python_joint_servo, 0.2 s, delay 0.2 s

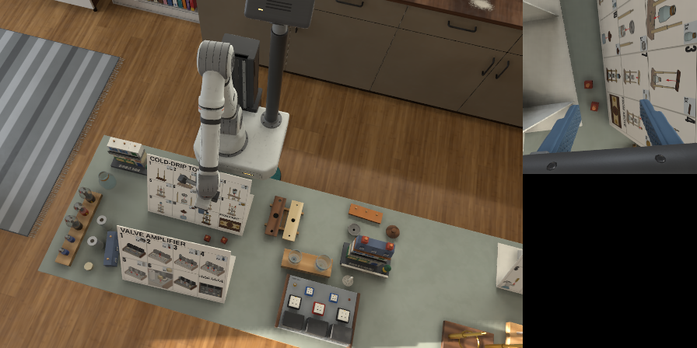R joints -6 2 140 -13 40 -72, 366 1 1042, -1 -15 -99, -100 3 0, 67. Torso joints 562. Base. Camera 824 285 2474, -39 -7 -92, -24 97 3
arm.servo_j([-0.111, 0.030, 2.443, -0.229, 0.703, -1.257])
arm.gripper.move(0.067)
torso.move(0.562)
base.move(0.000, 0.000, 0.000)

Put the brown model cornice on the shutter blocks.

arm.servo_j([-0.445, 0.181, 2.366, -0.194, 0.666, -0.934])
